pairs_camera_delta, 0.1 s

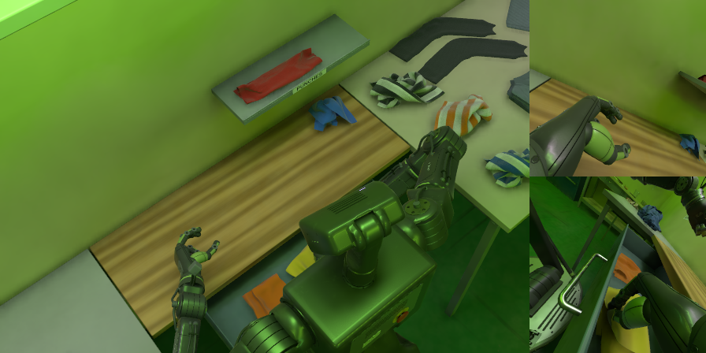R 183 278 1880, -6 62 78, -82 42 -39, 0, tips 15 36 126, 24 46 124, 8 49 127, -10 43 56, -22 41 51. L -156 165 1679, 54 -46 71, 83 44 -34, 45, tips 15 -17 125, 23 -77 126, 6 -77 125, -10 -40 66, -21 -39 60. Base. Camera 2433, -5 -55 -83

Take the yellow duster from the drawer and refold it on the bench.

R: position x=-1 y=-13 z=-14 rotation rx=+0.2 ry=+0.4 rz=-0.3 thumb thumb_x=+2 thumb_y=+20 thumb_z=-7 index index_x=-2 index_y=-5 index_z=-2 middle middle_x=-3 middle_y=-10 middle_z=-5 ring ring_x=+0 ring_y=+0 ring_z=+0 little little_x=+0 little_y=+0 little_z=+0 | L: thumb thumb_x=+0 thumb_y=+0 thumb_z=+0 middle middle_x=+0 middle_y=+0 middle_z=+0 ring ring_x=+0 ring_y=+0 ring_z=+0 little little_x=+1 little_y=+0 little_z=-1 | base forward=+0 left=+0 turn_left=+0.0
